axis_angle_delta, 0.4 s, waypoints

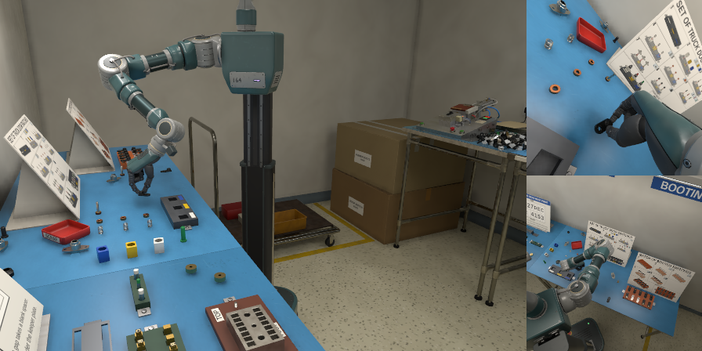R 441 -245 947, -14 -12 -98, 64 -77 0, 0, tips 15 37 124, 16 59 124, 6 44 63, -10 42 56, -22 41 51. Base. Camera 1518 475 1389, -92 -26 -30, -27 96 1

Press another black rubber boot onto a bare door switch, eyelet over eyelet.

position: 0.1 -0.3 -2.2; rotation: -0.28 -0.16 -0.95 0.2; thumb: 0.1 0.9 -0.3; index: 0.1 -0.9 -0.3; middle: 0.0 0.0 0.0; ring: 0.0 0.0 0.0; little: 0.0 0.0 0.0
base: 0.0 0.0 0.0
